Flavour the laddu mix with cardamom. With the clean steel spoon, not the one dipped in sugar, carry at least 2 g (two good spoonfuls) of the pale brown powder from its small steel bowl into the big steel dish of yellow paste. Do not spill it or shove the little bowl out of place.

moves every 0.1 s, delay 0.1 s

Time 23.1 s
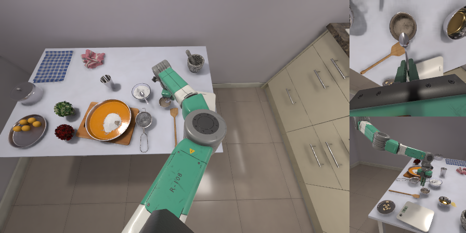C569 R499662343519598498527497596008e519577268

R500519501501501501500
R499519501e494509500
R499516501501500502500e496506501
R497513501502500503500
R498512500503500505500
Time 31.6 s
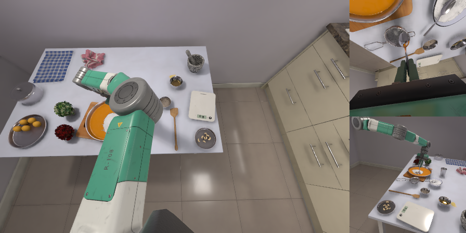C569 R448647325553584490522498598008e478567284

R566506513508528517500e573501479
R564507513509528516500e567512473
R557506512509525512500e555532468
R547506511507521509500e537542470
R537508509505516505500e522532478
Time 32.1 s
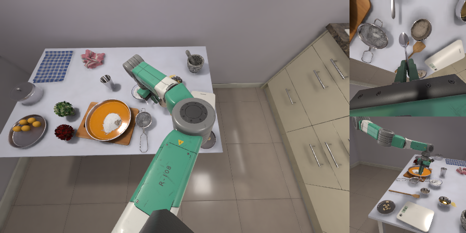C569 R478650332523596485563497577008e512572274

R532512510504512503500
R524518509503508501500
R520522507502506501500
R513520505
R508514503501501500500
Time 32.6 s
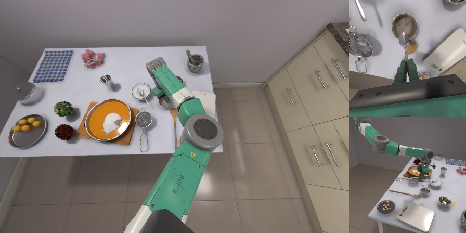C569 R493659336516598487576497564008e518584267

R503507502
hold
hold
R499500500
hold
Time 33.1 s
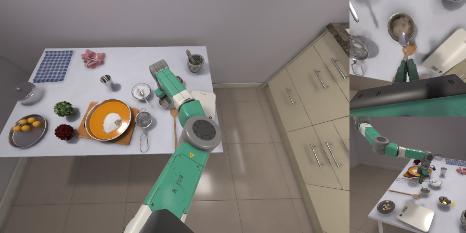C569 R494660337516598487576496564008e518585266

hold
R500505500
R500511500
R499517499501500501500
R499520499e497507498
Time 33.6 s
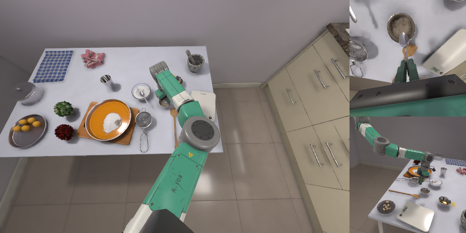C569 R493663337516598487576496564008e517586266

R499519499502500501500
R499516501502500501500
R498514502503500502500
R499512502504500503500
R499510501507500505500
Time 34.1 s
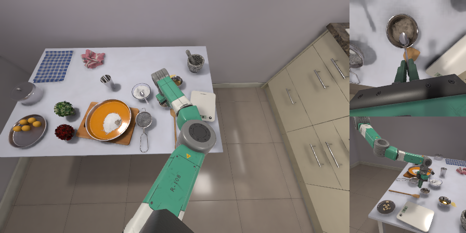C569 R493672337513599491577496564008e516590265

R501509500509500507500
R501508499510500508500
R500508500511500508500e519510479
R499508501511500507500
R498507502510500507500
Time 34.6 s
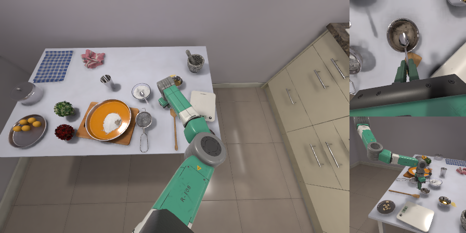C569 R493676337502600507577494563008e523595257

R498507502508500507500
R498506503507500506500
R498506502508500506500
R499505501509500507500
R501504498509500507500
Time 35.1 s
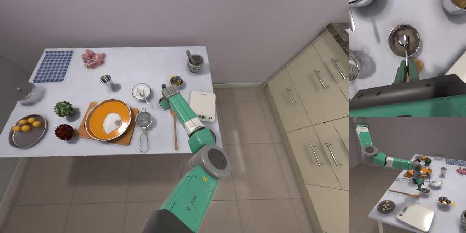C569 R492680338490597521578494563008e528600249

R502502498510500507500
R502502497511500508500e503523468
R503502496513500510500
R502502496514500511500
R503500497515500511500
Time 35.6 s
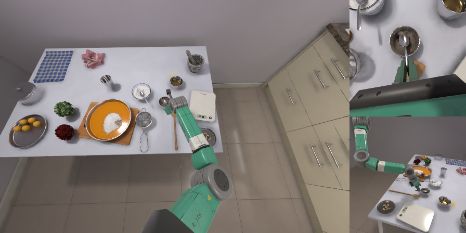C569 R493681337477589539579494561008e531610234

R503499497516500512500
R502498496517500512500
R502497497517500513500e494517469
R501495498516500512500
R502495500513500510500
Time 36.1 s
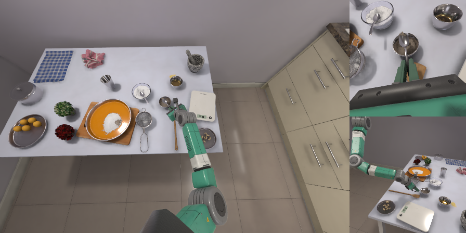C569 R494680335460568561580493560008e529620217

R500496500509500507500
R499497501
hold
R500500500
hold
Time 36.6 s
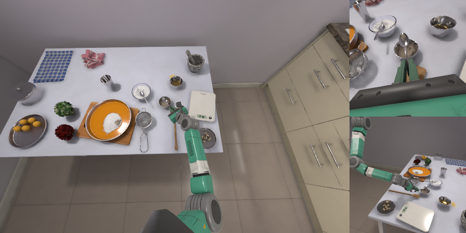C569 R494678335455558568581493559008e526624211

hold
hold
hold
R498495498500499500500
R495490497499497499500
